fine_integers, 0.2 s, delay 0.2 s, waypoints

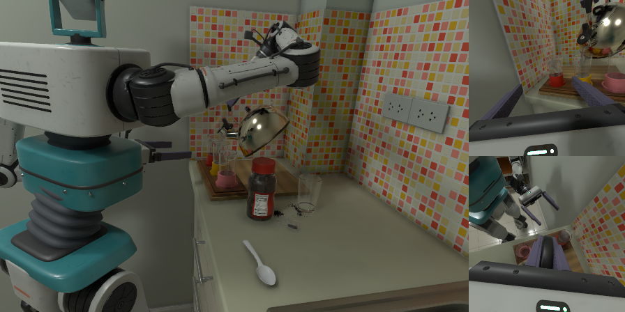R 490 -158 287, -17 55 -82, 96 29 0, 21. L 437 26 98, 92 -36 -13, -36 -93 -1, 128. Base. Camera -403 -654 437, 84 45 -32, 48 -87 5
49050,-15788,28717,-15537,-20896,-4912,2094,43652,2604,9816,21525,-4122,18983,12800,0,0,0

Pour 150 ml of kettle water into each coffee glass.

49074,-15945,29060,-15632,-21040,-4806,0,43623,2612,9861,21583,-4202,18996,12800,45,-5,-3
